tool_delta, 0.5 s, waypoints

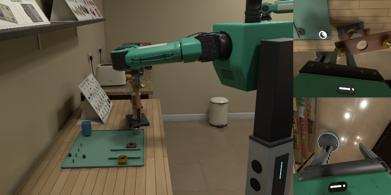R 754 206 1880, 0 100 0, 90 0 44, 110. L -70 420 1737, 0 100 0, 19 0 98, 27. Camera 1555, -1 29 96, 100 3 0

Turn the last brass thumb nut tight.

R500500500500500500500 L500500500500500630490
